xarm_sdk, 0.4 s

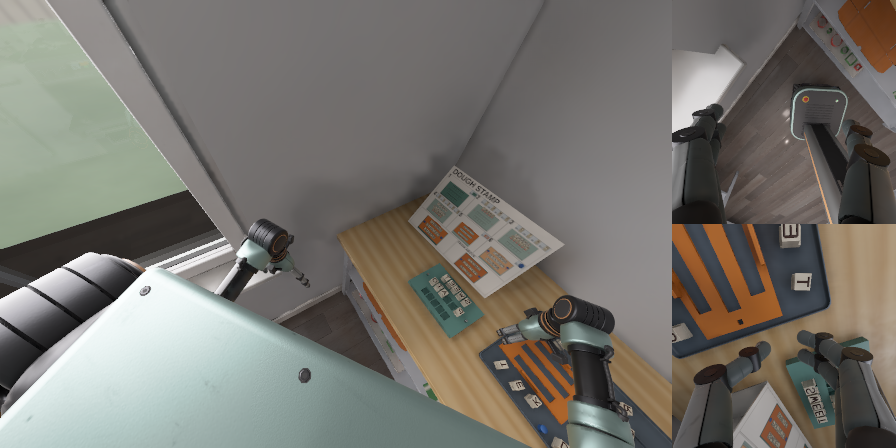R 440 -416 95, 0 0 -100, -55 84 0, 29, tips 0 -23 145, 12 22 146, -12 23 146. L 322 290 154, 0 0 -100, 0 -100 0, 126, tips 0 75 145, 12 -74 147, -12 -74 147. Base. Camera 120 28 844, 54 23 -81, 39 -92 0
right.set_servo_cartesian([440.1, -416.0, 95.1, 179.8, 0.0, -146.8])
right.set_gripper_position(193)
right.move_thumb(0.0, -23.2, 145.2)
right.move_index(11.5, 22.3, 146.5)
right.move_middle(-11.5, 22.8, 146.4)
left.set_servo_cartesian([321.9, 290.1, 154.0, 180.0, 0.1, 0.0])
left.set_gripper_position(850)
left.move_thumb(0.0, 75.1, 145.5)
left.move_index(11.5, -74.1, 146.5)
left.move_middle(-11.5, -74.1, 146.5)
base.move(0.0, 0.0, 0.0)

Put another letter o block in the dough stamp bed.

right.set_servo_cartesian([441.2, -414.2, 95.5, 179.9, -0.1, -146.8])
right.set_gripper_position(191)
right.move_thumb(0.0, -23.3, 145.2)
right.move_index(11.5, 21.6, 146.3)
right.move_middle(-11.5, 22.5, 146.3)
left.set_servo_cartesian([322.9, 292.6, 152.9, 179.8, 0.2, 0.0])
base.move(-13.6, -19.0, 1.7)
